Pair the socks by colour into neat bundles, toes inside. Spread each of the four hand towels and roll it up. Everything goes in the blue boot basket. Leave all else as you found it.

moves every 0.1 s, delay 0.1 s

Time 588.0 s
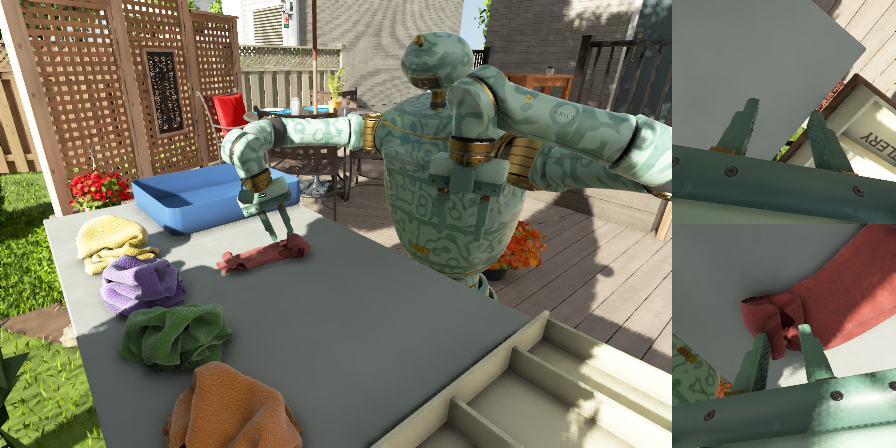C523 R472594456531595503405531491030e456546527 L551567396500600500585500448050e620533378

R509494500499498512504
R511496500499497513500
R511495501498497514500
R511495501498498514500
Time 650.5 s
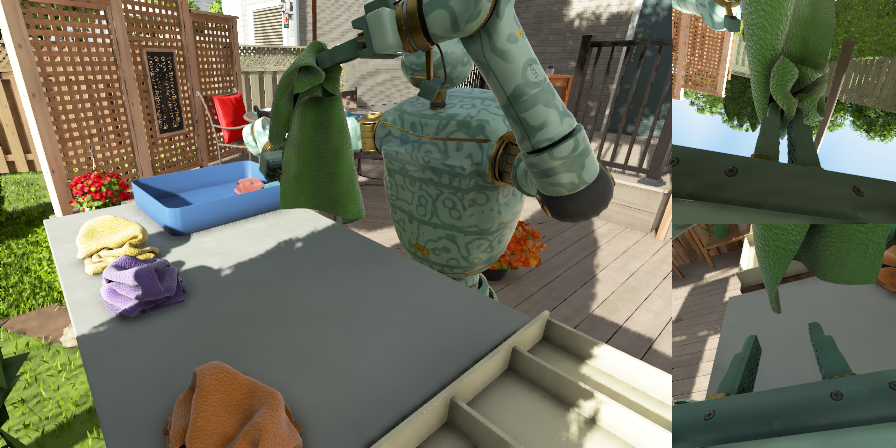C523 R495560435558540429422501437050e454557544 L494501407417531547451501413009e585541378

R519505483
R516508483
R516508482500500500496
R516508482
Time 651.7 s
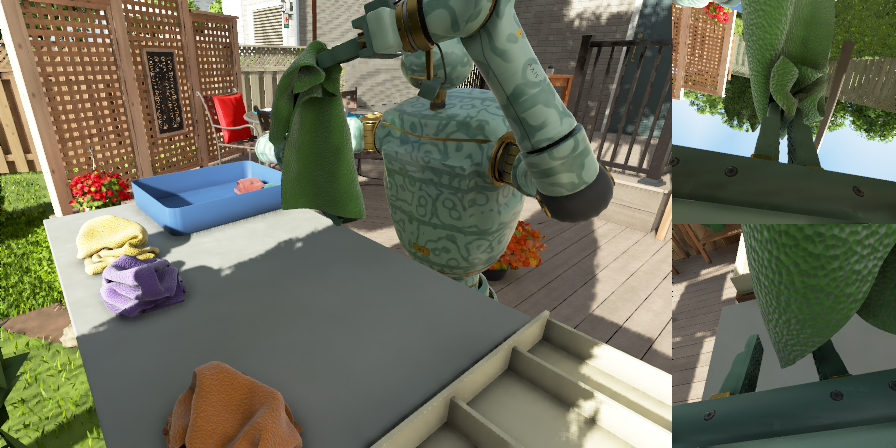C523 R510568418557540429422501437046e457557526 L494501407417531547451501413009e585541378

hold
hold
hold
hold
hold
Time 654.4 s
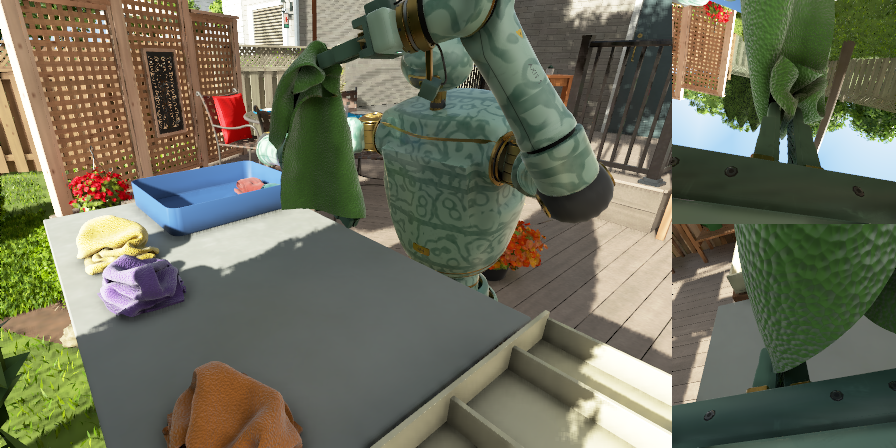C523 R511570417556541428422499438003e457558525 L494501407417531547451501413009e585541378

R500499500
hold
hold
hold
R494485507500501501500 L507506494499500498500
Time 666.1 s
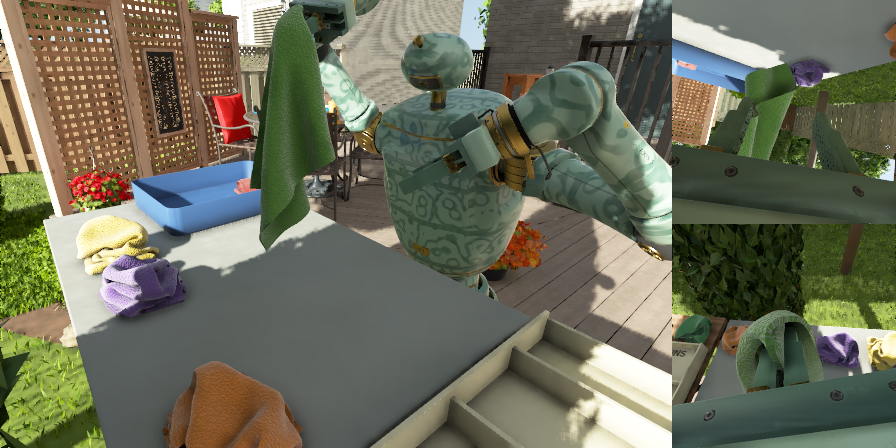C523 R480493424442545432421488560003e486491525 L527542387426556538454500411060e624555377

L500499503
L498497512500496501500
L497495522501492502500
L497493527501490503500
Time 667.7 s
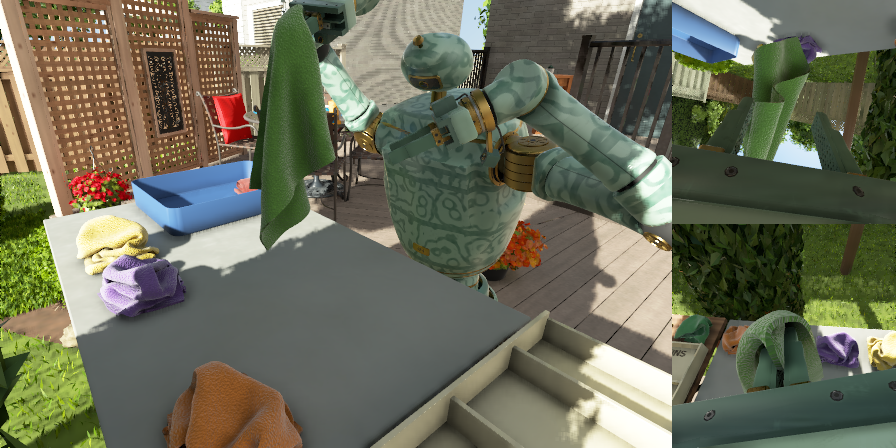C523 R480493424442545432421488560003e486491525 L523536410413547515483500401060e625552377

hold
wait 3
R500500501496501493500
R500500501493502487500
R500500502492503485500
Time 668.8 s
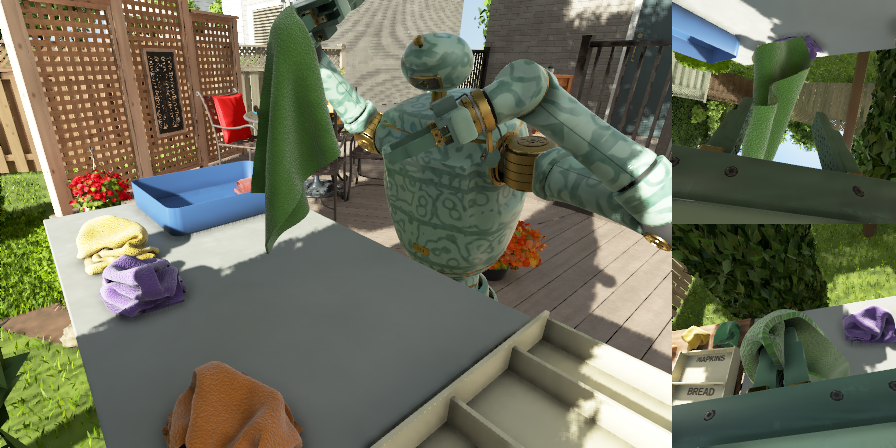C523 R480494425454550427426524563003e480496526 L523536410413547515483500401060e625552377

R500500501492503485500
R500499501492502485500
R500500501492502485500
R500500502492503485500
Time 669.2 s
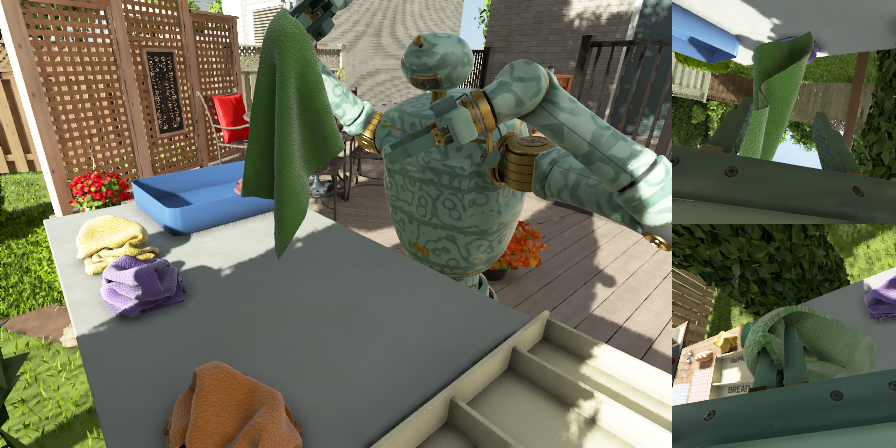C523 R480494425463551422437547561003e476500527 L523536410413547515483500401060e625552377

R500499502492503486500
R500499501492502486500
R500499501493502485500
R500500502495503484500
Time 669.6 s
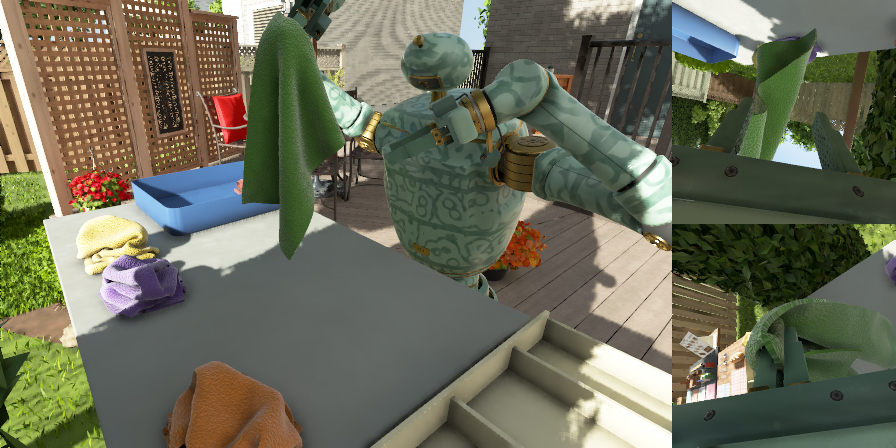C523 R480494426471549418452566557003e471505527 L523536410413547515483500401060e625552377

R500500502497504484500
R500500502498504484500
R501500502498503484500
R500500502498503484500
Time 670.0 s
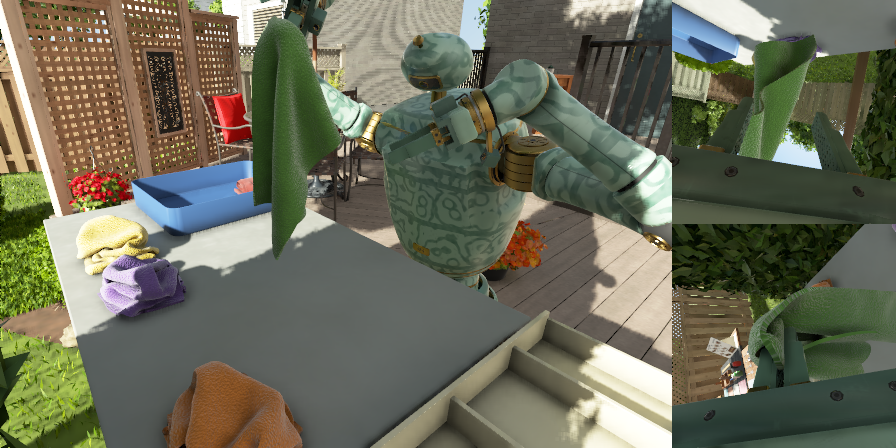C523 R480494426479553418473578556003e470507527 L523536410413547515483500401060e625552377

R500500502498503484500
R501500502498504483500
R501500503498504483500
R500499502498503484500
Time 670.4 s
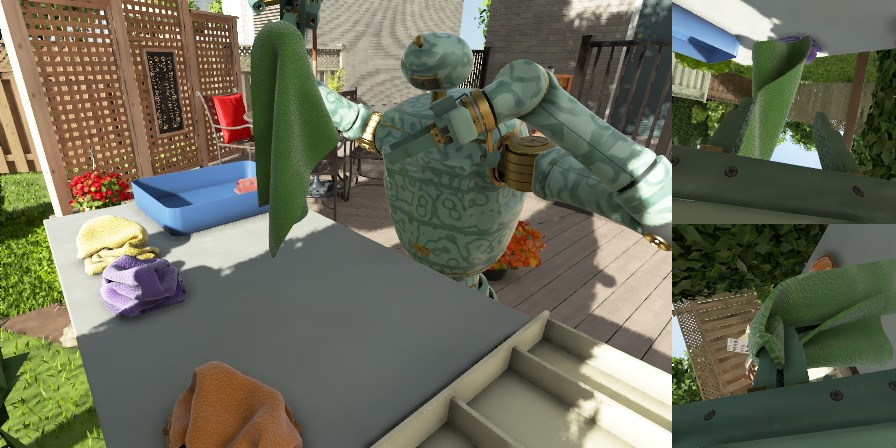C523 R480494427489554417497583555003e468510526 L523536410413547515483500401060e625552377

R500499502498503484500
R501500502498503484500
R501499502498503484500
R500499502498504484500
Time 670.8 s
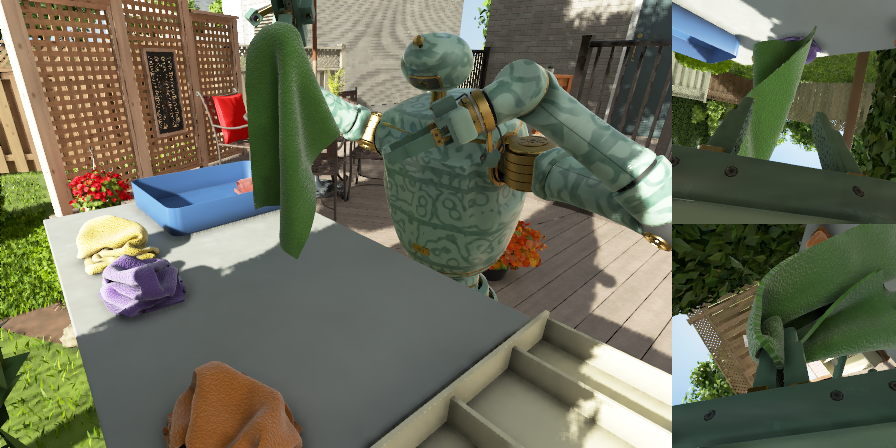C523 R480494428498554416520583552003e466513526 L523536410413547515483500401060e625552377

R500499502499504484500
R500499502501504484500
R500500503503504484500
R501500503504504484500
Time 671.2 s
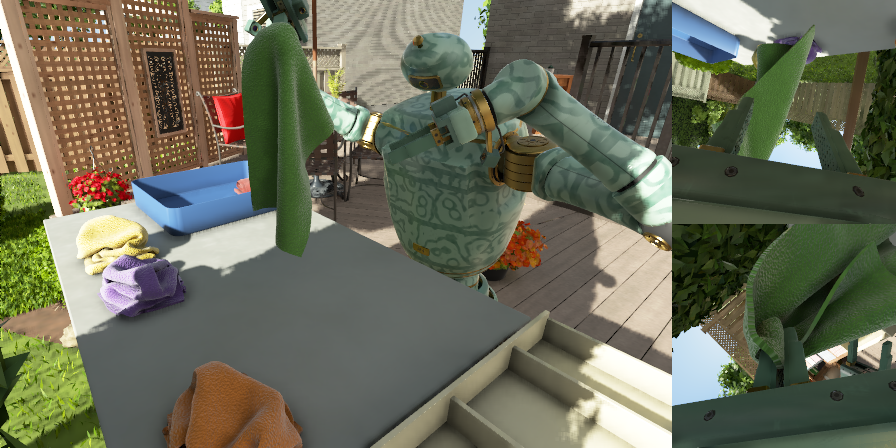C523 R479494429506554416543574552003e465515525 L523536410413547515483500401060e625552377

R501500503504504484500
R500500503504504484500
R500500502504504484500
R500500502505505484500
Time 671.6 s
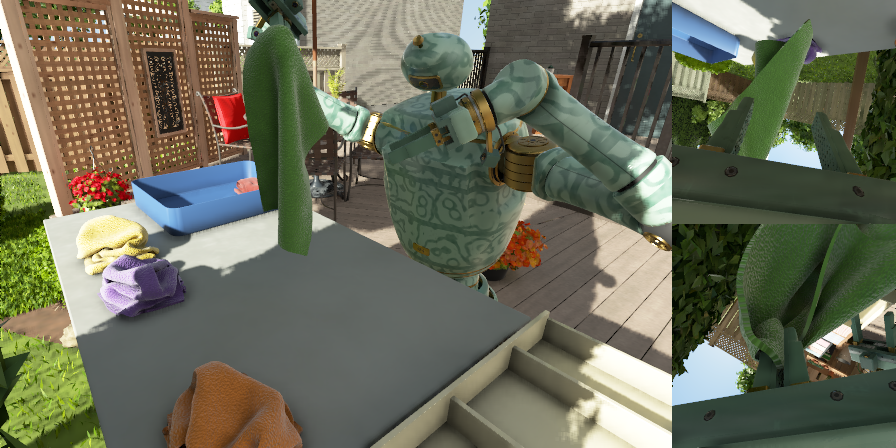C523 R479494430515557419562558553003e466516524 L523536410413547515483500401060e625552377

R501500503504505484500
R501499503504504484500
R500499503504504485500
R501499503505504485500
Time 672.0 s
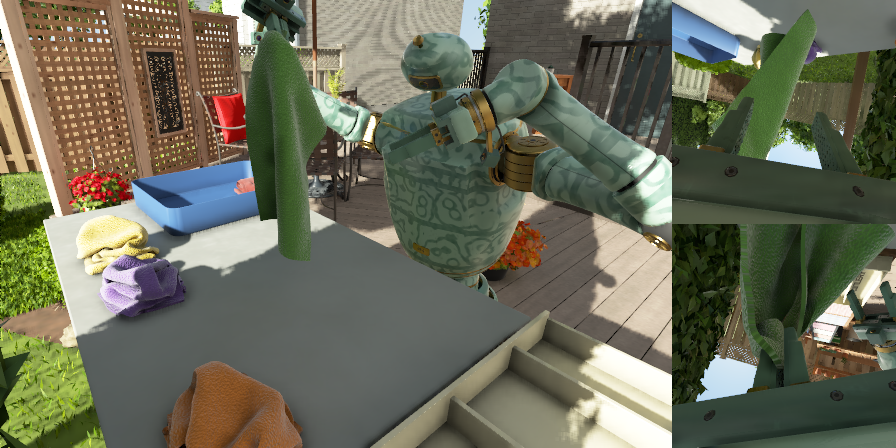C523 R479494431524558422577537551003e466516522 L523536410413547515483500401060e625552377

R500499503504504484500
R501499503504504484500
R500500502504504485500
R500500501503502491500
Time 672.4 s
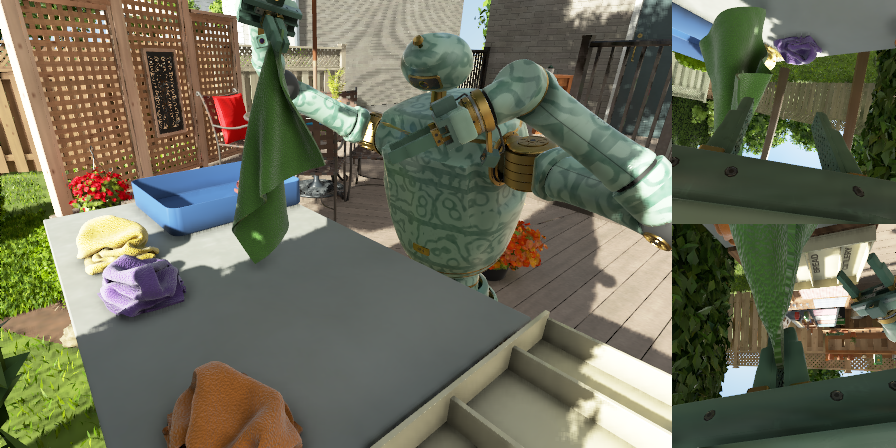C523 R479494432533556424587514548003e466517521 L523536410413547515483500401060e625552377

hold
hold
R501499501
hold
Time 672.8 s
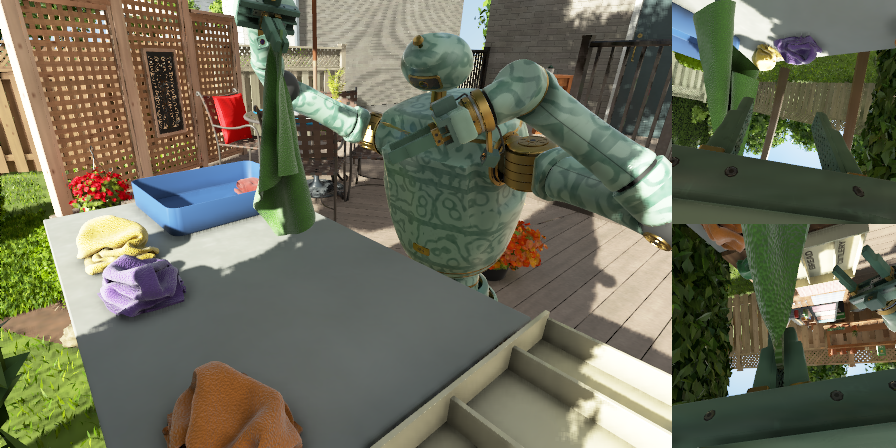C523 R479494432534556425587512548003e466517521 L523536410413547515483500401060e625552377

hold
R501499501
R501499502
hold
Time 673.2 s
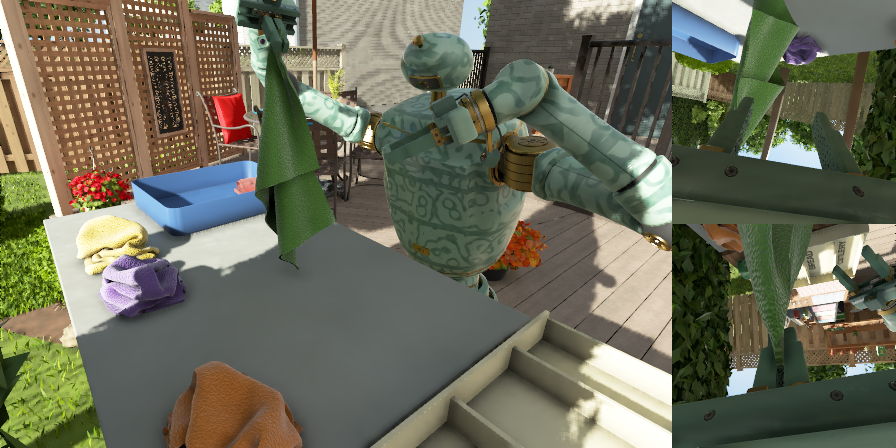C523 R479494432534556425587512548003e466517521 L523536410413547515483500401060e625552377

hold
hold
hold
hold
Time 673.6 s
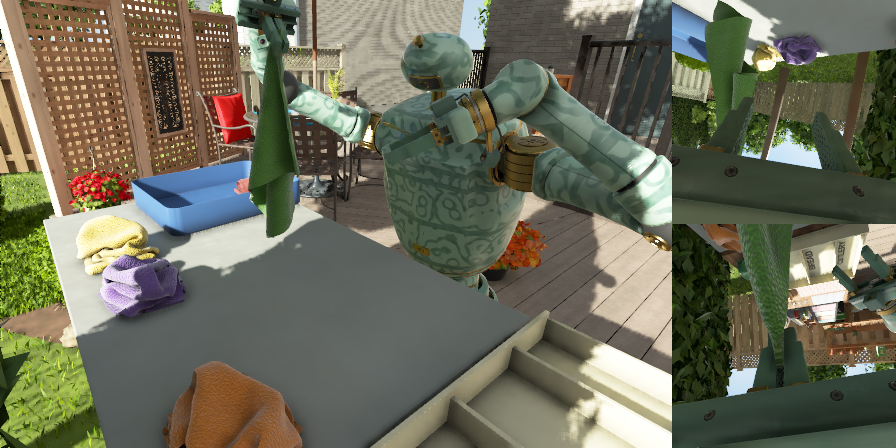C523 R479494432534556425587512548003e466517521 L523536410413547515483500401060e625552377

hold
hold
hold
hold
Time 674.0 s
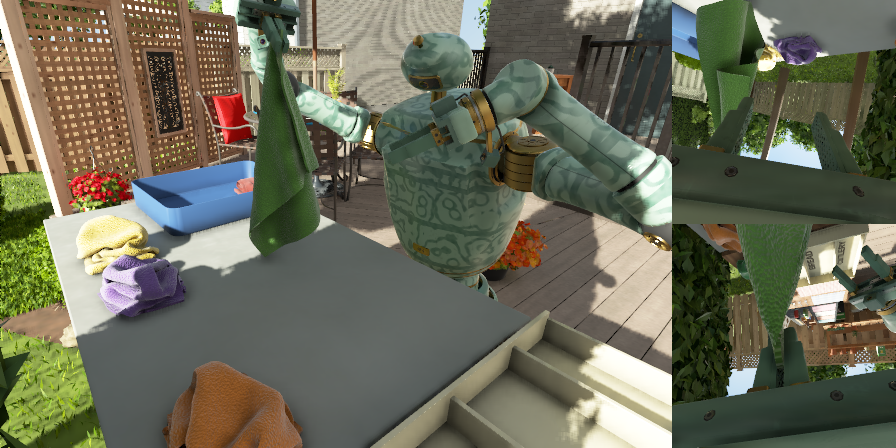C523 R479494432534556425587512548003e466517521 L523536410413547515483500401060e625552377

hold
hold
hold
hold
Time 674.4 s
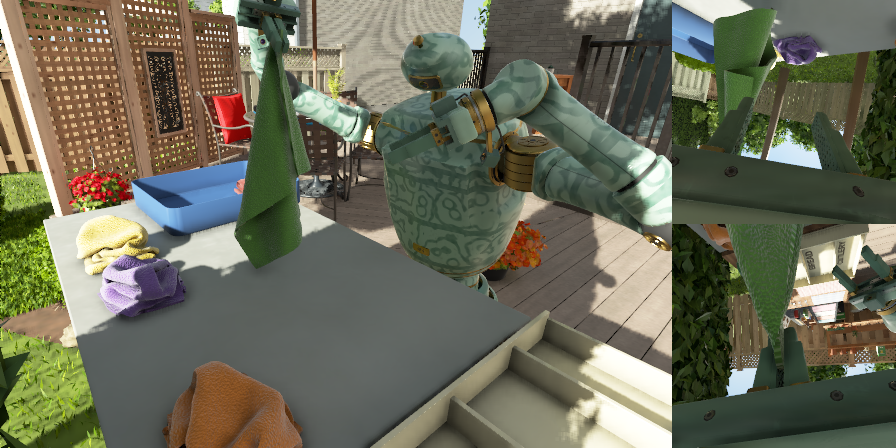C523 R479494432534556425587512548003e466517521 L523536410413547515483500401060e625552377

hold
hold
hold
hold
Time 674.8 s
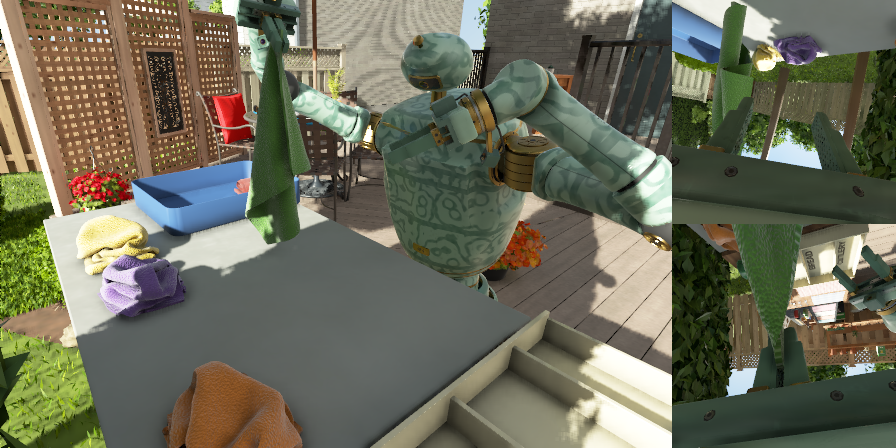C523 R479494432534556425587512548003e466517521 L523536410413547515483500401060e625552377

hold
hold
hold
hold
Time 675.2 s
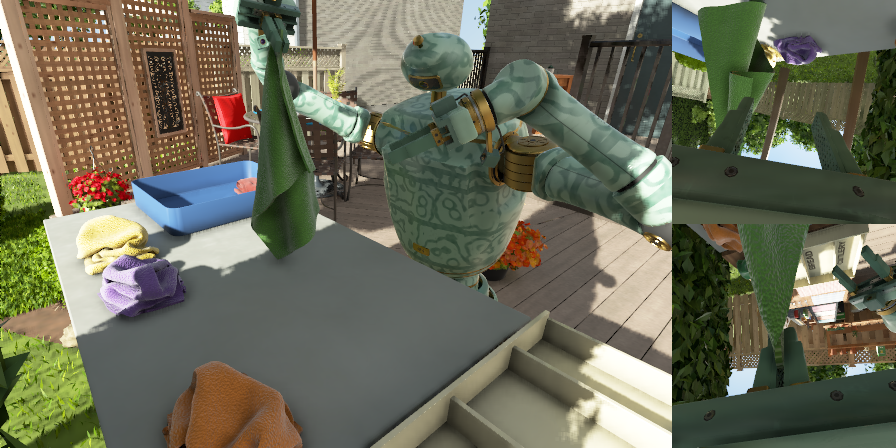C523 R479494432534556425587512548003e466517521 L523536410413547515483500401060e625552377

hold
hold
hold
hold
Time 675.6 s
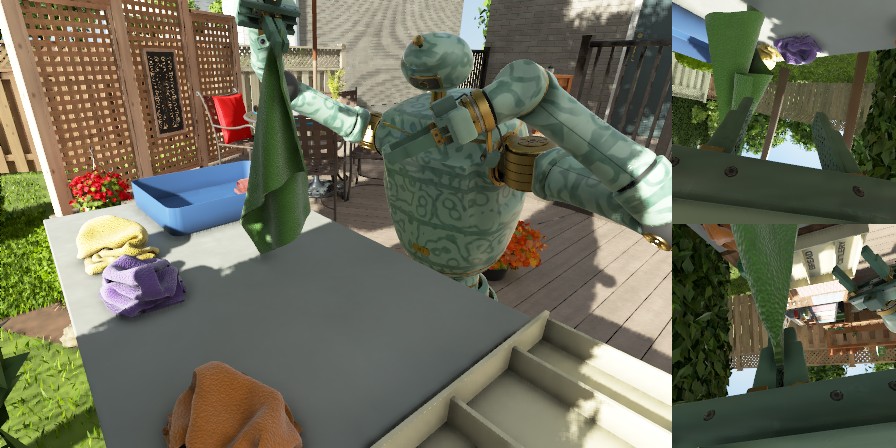C523 R479494432534556425587512548003e466517521 L523536410413547515483500401060e625552377

hold
hold
hold
hold
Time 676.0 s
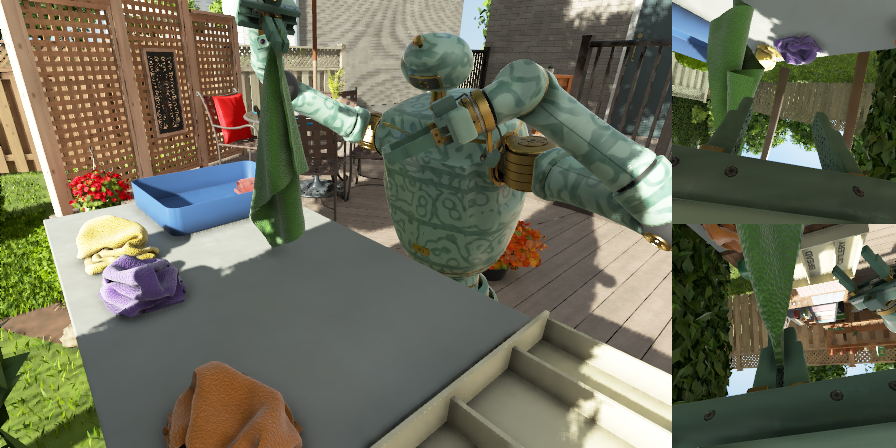C523 R479494432534556425587512548003e466517521 L523536410413547515483500401060e625552377

hold
hold
hold
hold
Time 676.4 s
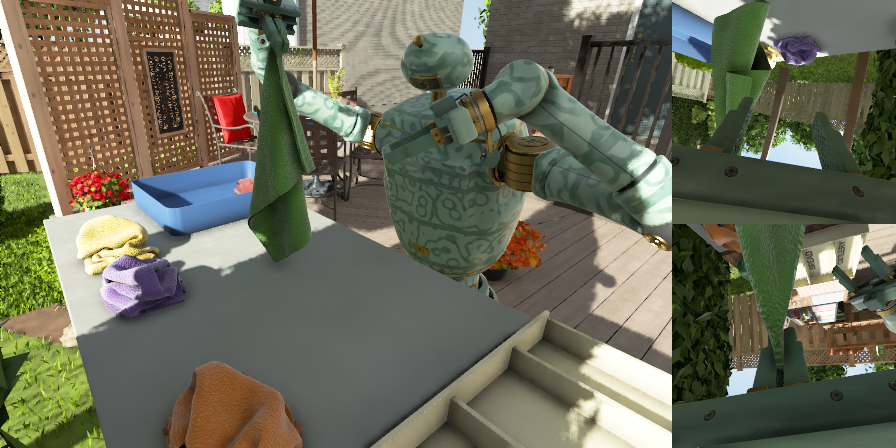C523 R479494432534556425587512548003e466517521 L523536410413547515483500401060e625552377

hold
hold
hold
hold
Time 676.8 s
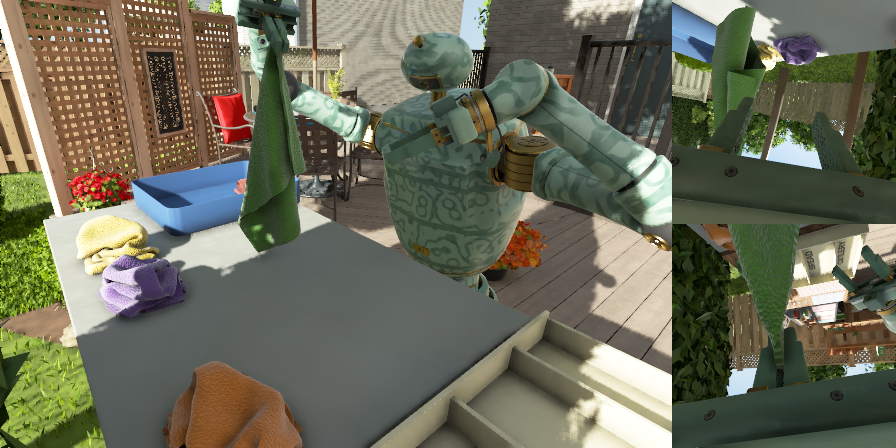C523 R479494432534556425587512548003e466517521 L523536410413547515483500401060e625552377

hold
hold
hold
hold
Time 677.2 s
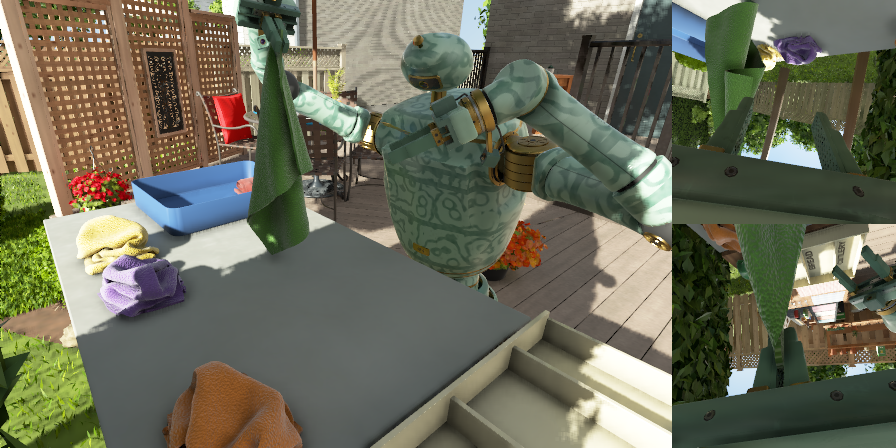C523 R479494432534556425587512548003e466517521 L523536410413547515483500401060e625552377

hold
hold
hold
hold
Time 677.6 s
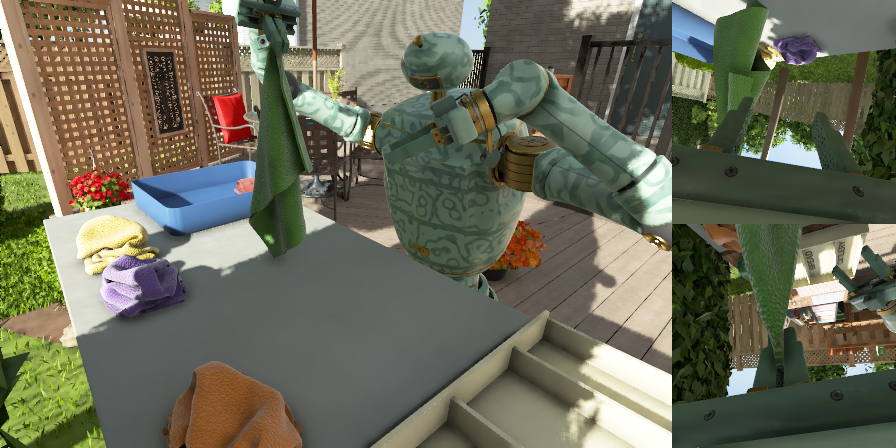C523 R479494432534556425587512548003e466517521 L523536410413547515483500401060e625552377

hold
hold
hold
hold
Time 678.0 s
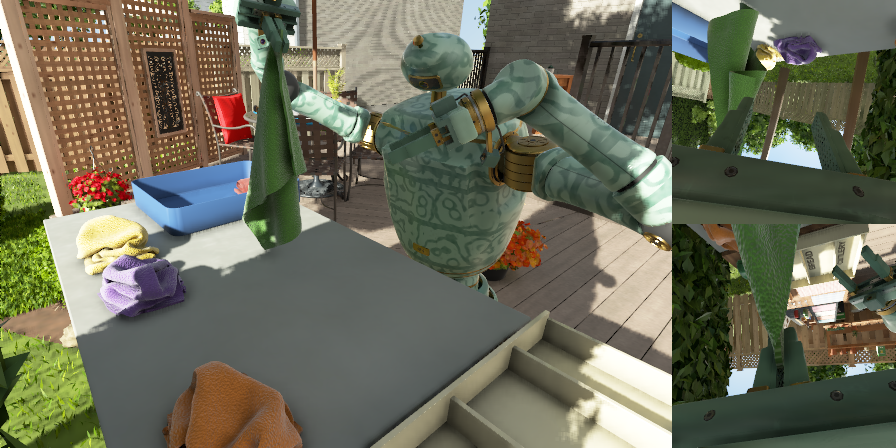C523 R479494432534556425587512548003e466517521 L523536410413547515483500401060e625552377

hold
hold
hold
hold
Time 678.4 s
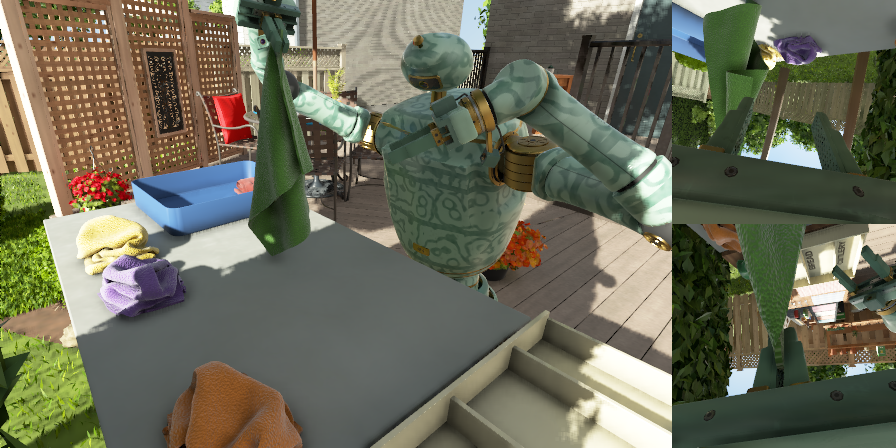C523 R479494432534556425587512548003e466517521 L523536410413547515483500401060e625552377

hold
hold
hold
hold
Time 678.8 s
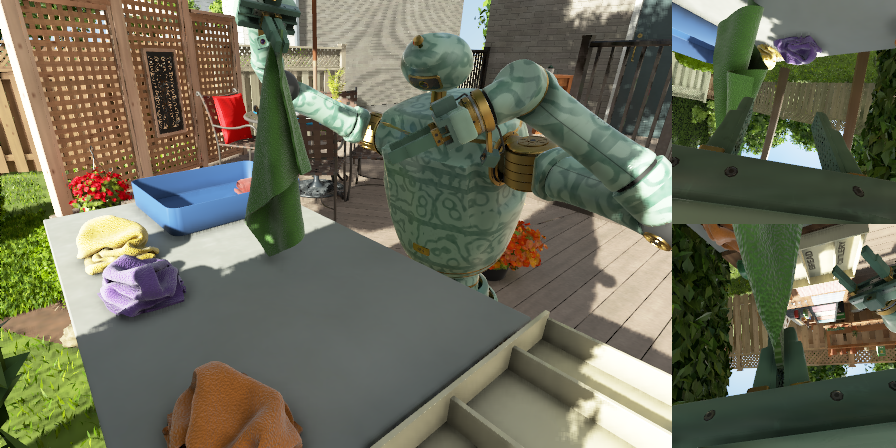C523 R479494432534556425587512548003e466517521 L523536410413547515483500401060e625552377

hold
hold
hold
hold
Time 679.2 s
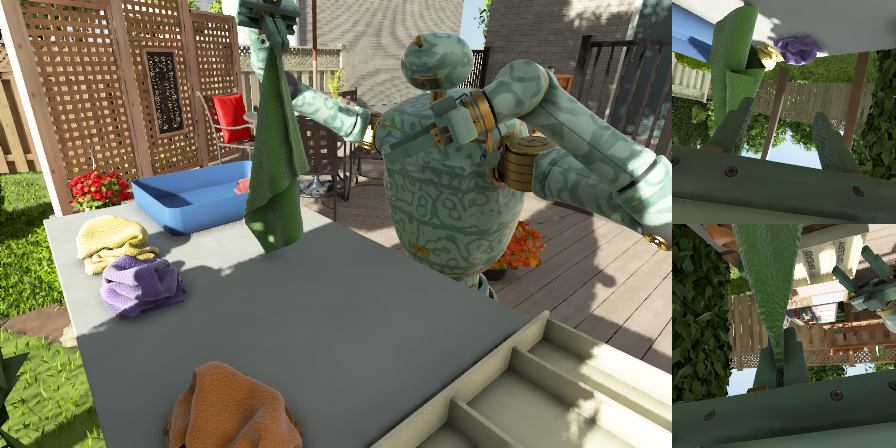C523 R479494432534556425587512548003e466517521 L523536410413547515483500401060e625552377

hold
hold
hold
hold
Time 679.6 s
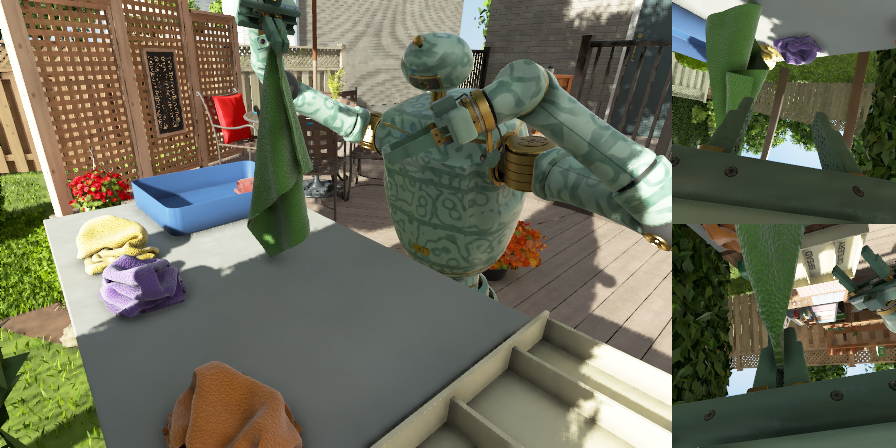C523 R479494432534556425587512548003e466517521 L523536410413547515483500401060e625552377

hold
hold
hold
hold
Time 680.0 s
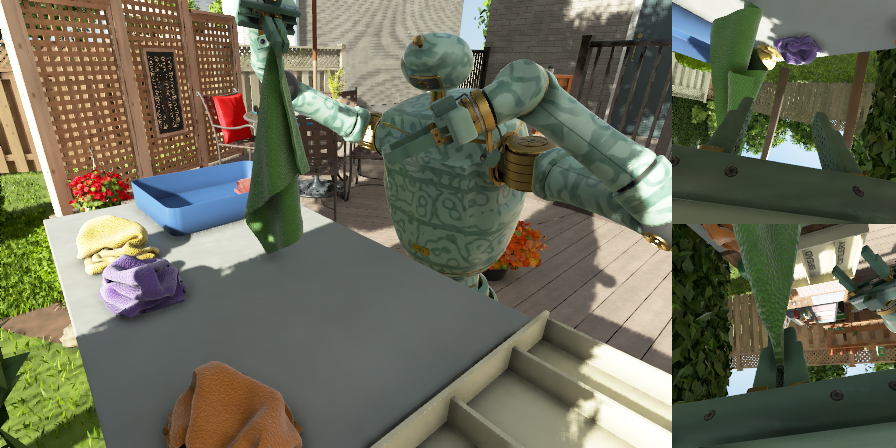C523 R479494432534556425587512548003e466517521 L523536410413547515483500401060e625552377

R504499502500497500500 L499500503500504500500
R508499504500493500500 L496501505501509501500
R509500504500491499500 L495502506501512502500
R509500504500491499500 L496502507501512502500
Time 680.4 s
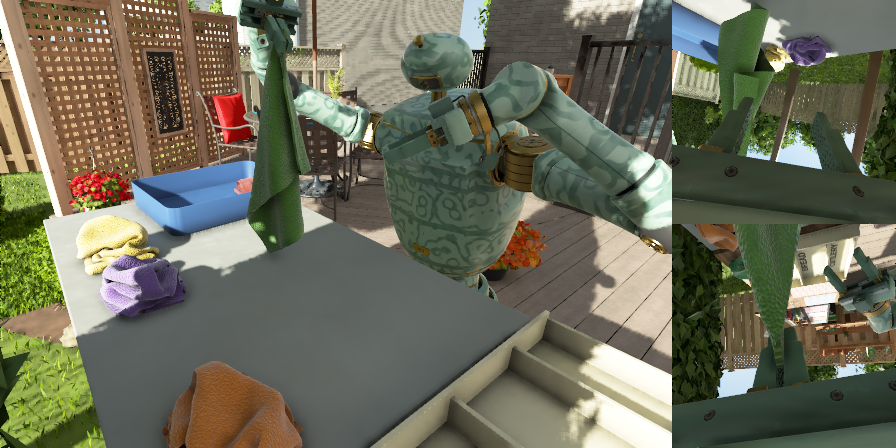C523 R481494433540556428583512555003e466518521 L521537412415546525472500404060e624554376

R509500505500491500500 L496502506501511502500
R510499505500491500500 L496502506501511501497
R510500505500491500500 L496502507501512501500
R509500505500491500500 L496501506501511502500
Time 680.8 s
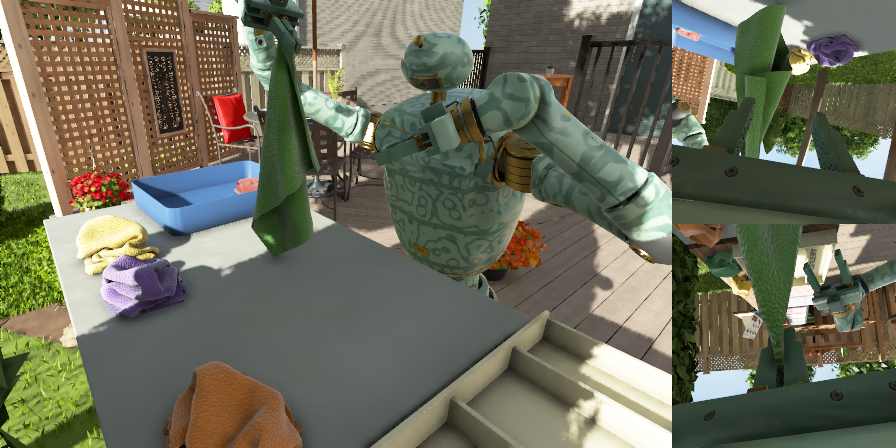C523 R485494435549556434575512566003e467518519 L519538414419543540456501410057e620557376

R509500505500491500500 L497501506501511502500
R509499505500491500500 L497501506501511501500
R509500505500491500500 L496502506501511501500
R509500505500491500500 L496502505501511501500
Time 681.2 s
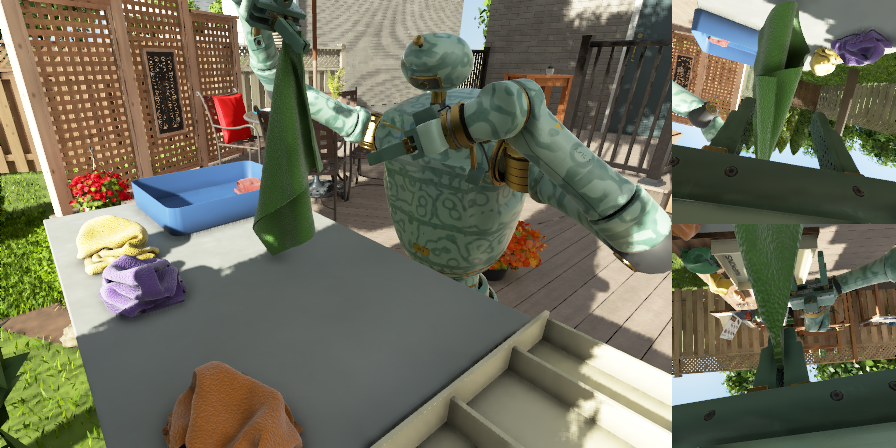C523 R489495437558556441565512575003e468517518 L518539417426541554441501419057e615561376

R509500505500492500500 L497502505501512502500
R509500505500492500500 L498502506501511502500
R509500506500491500500 L497501506501511501500
R508500506500491500500 L497501505501511501500
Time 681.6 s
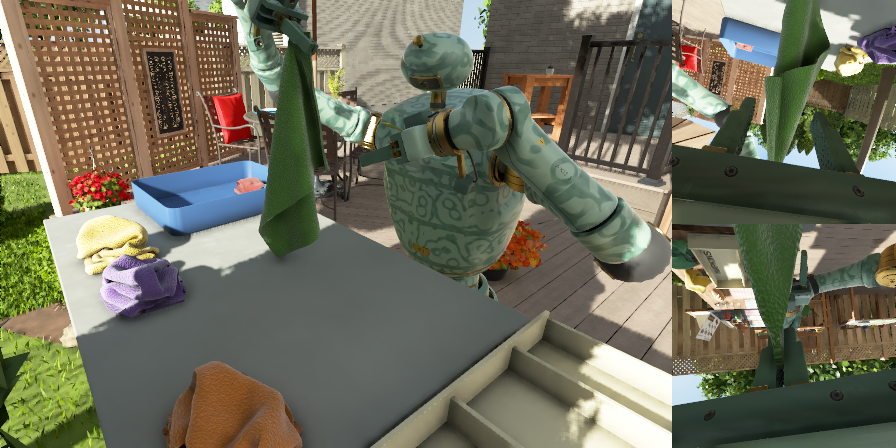C523 R493495439565556449555512583003e469517516 L516540419436538567428501430057e608564376

R508500505500491500500 L497502505501511502500
R509500505500491500500 L497502505501511502497
R509500505500491500500 L497501505502511501500
R508499505500492500500 L498501505501511501500
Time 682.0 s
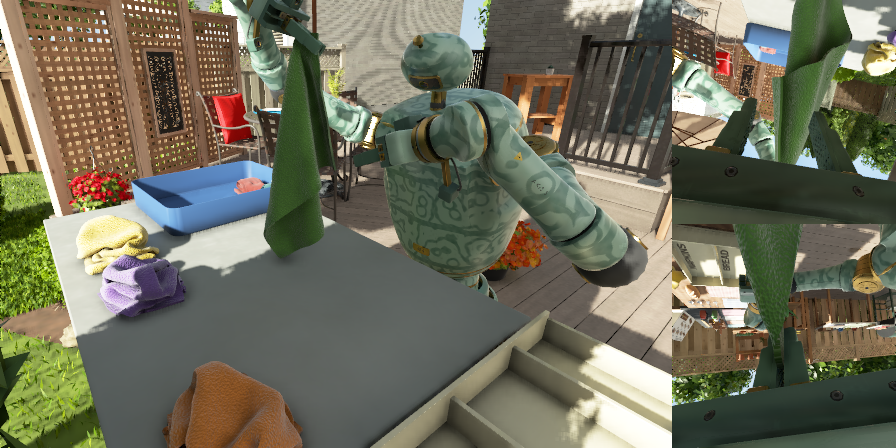C523 R496495441571556458543512589003e470516514 L515541421448535578417501444054e601567376

R505499504500495500500 L499501503
L500500501500502500500
R501500501
hold
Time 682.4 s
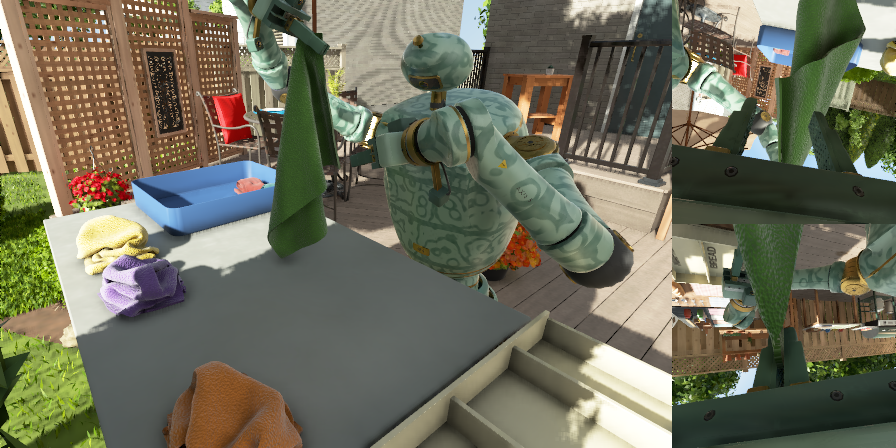C523 R497495442573556461540512591003e471515513 L514541422452535581414500449054e598567377

hold
R501499501
hold
hold
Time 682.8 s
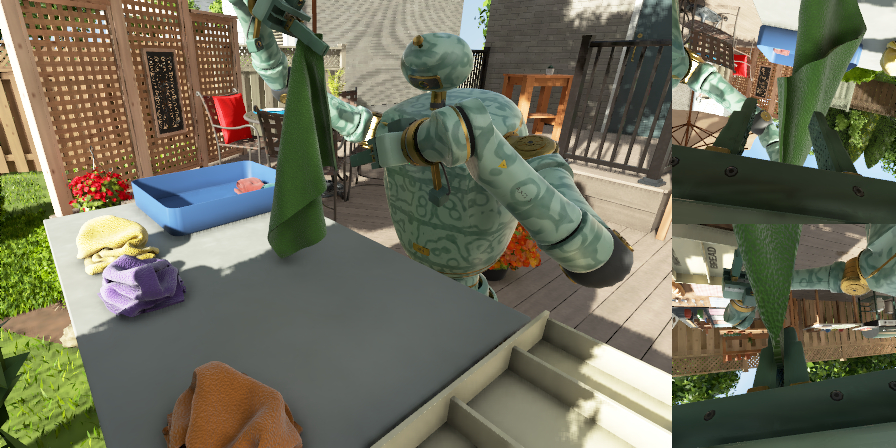C523 R497495442573556461540512591003e471515513 L514541422452535581414500449054e598567377

hold
hold
hold
hold
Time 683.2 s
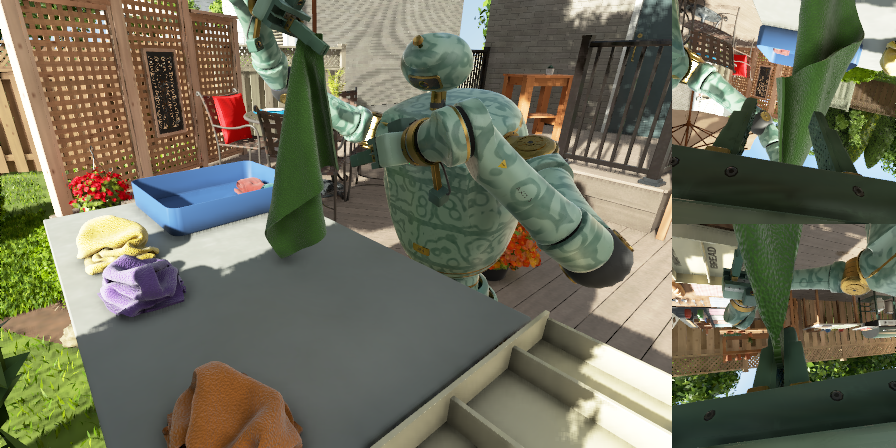C523 R497495442573556461540512591003e471515513 L514541422452535581414500449054e598567377

hold
hold
hold
hold
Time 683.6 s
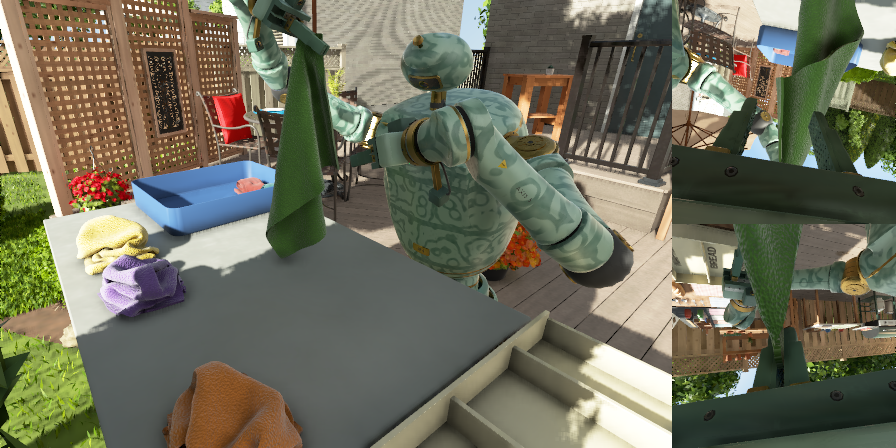C523 R497495442573556461540512591003e471515513 L514541422452535581414500449054e598567377

hold
hold
hold
hold
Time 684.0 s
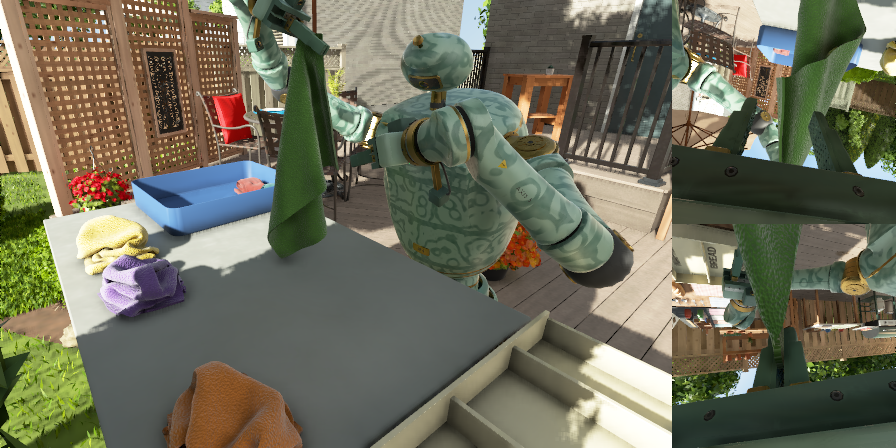C523 R497495441573556461540512591003e471515513 L514541422452535581414500449054e598567377

hold
hold
hold
hold
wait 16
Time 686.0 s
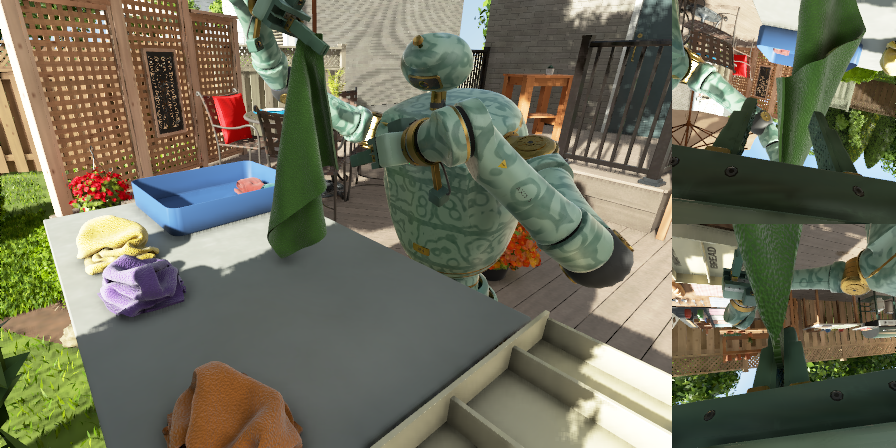C523 R497495442573556461540512591003e471515513 L514541422452535581414500449054e598567377

hold
hold
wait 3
L495502511500499500497
L489505521499499500495
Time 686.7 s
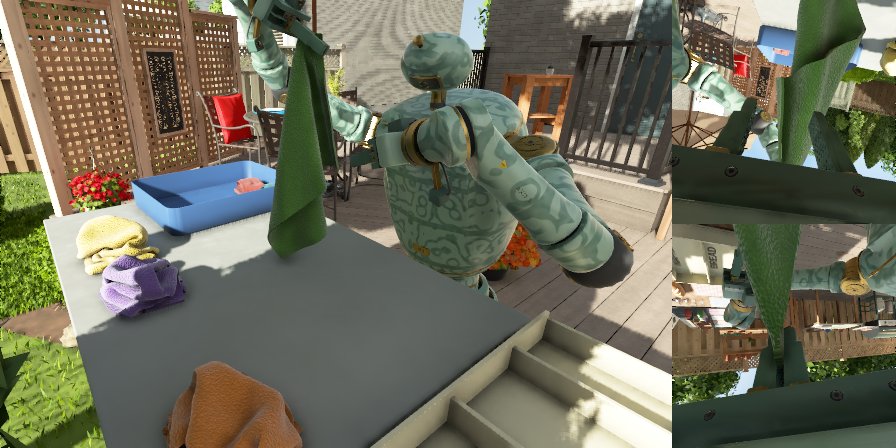C523 R497495441573556461540512591003e471515513 L514541422452535580414500449052e597567377

L486507524
L487506523500499500497
L487506523500499500500
L487506524499499500497
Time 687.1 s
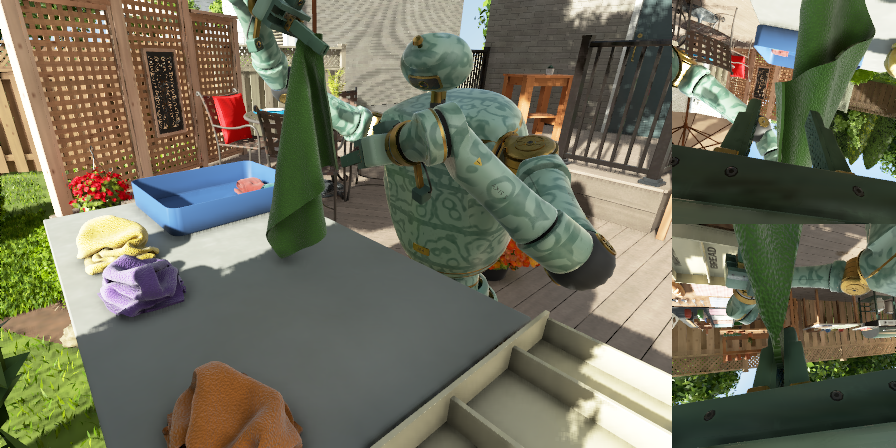C523 R497495441573556461540512591003e471515513 L508544433451535580415500448046e591570378

L487506523
L487506523499499500497
L487506523
L488505522500499500500
